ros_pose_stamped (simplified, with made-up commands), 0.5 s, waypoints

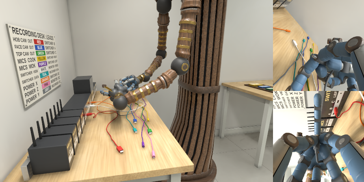R 486 19 165, 78 61 -14, -52 51 -68, 8, tips 0 -15 179, 17 -2 183, 0 13 180, -20 0 178. L 507 23 166, 1 -100 6, 14 6 99, 6, tips 0 13 160, 116 0 177, 0 -13 163, -116 0 177. Base. Camera 535 1170 436, -14 -96 -25, -99 15 -3
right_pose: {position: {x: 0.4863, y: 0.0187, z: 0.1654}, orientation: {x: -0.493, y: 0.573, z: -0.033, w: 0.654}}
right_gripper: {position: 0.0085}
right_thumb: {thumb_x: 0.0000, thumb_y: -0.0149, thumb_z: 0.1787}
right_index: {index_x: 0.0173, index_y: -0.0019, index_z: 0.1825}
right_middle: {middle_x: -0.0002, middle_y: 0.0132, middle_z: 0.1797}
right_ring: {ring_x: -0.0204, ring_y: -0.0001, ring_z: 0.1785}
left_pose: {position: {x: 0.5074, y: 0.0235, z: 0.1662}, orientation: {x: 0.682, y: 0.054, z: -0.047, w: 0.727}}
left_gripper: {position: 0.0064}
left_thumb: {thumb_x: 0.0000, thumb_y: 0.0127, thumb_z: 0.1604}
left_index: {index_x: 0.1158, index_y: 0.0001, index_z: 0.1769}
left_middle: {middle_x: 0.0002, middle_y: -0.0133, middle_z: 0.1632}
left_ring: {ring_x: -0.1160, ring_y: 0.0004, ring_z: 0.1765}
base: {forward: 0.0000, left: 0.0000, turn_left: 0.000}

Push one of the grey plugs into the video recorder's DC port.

right_pose: {position: {x: 0.4861, y: 0.0210, z: 0.1667}, orientation: {x: -0.492, y: 0.571, z: -0.031, w: 0.656}}
right_gripper: {position: 0.0000}
right_thumb: {thumb_x: 0.0000, thumb_y: -0.0049, thumb_z: 0.1726}
right_index: {index_x: -0.0051, index_y: 0.0005, index_z: 0.1696}
right_middle: {middle_x: 0.0007, middle_y: -0.0047, middle_z: 0.1692}
right_ring: {ring_x: -0.0064, ring_y: -0.0003, ring_z: 0.1708}
left_pose: {position: {x: 0.5067, y: 0.0209, z: 0.1655}, orientation: {x: 0.681, y: 0.053, z: -0.048, w: 0.728}}
left_gripper: {position: 0.0000}
left_thumb: {thumb_x: 0.0000, thumb_y: 0.0069, thumb_z: 0.1565}
left_index: {index_x: 0.1160, index_y: 0.0001, index_z: 0.1767}
left_middle: {middle_x: -0.0008, middle_y: -0.0071, middle_z: 0.1599}
left_ring: {ring_x: -0.1151, ring_y: 0.0004, ring_z: 0.1772}
base: {forward: 0.0004, left: 0.0001, turn_left: 0.000}
